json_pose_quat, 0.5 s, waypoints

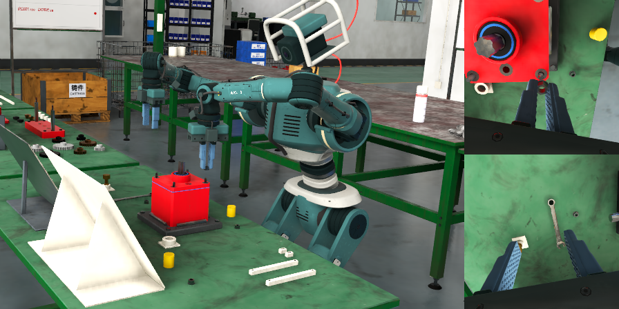R 431 -311 247, 1 0 -100, 0 100 0, 56. L 435 54 193, 0 0 -100, -97 26 0, 12. Base. Camera 1423 1582 654, -56 -80 -23, -82 56 6
{"right": {"position": [0.431, -0.311, 0.247], "rotation": [0.003, 0.001, 1.000, 0.002], "gripper": 0.056}, "left": {"position": [0.435, 0.054, 0.193], "rotation": [0.003, 0.608, -0.794, 0.000], "gripper": 0.012}, "base": [0.000, 0.000, 0.000]}

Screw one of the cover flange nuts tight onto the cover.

{"left": {"position": [0.437, 0.056, 0.159], "rotation": [0.003, 0.601, -0.799, 0.002], "gripper": 0.000}}
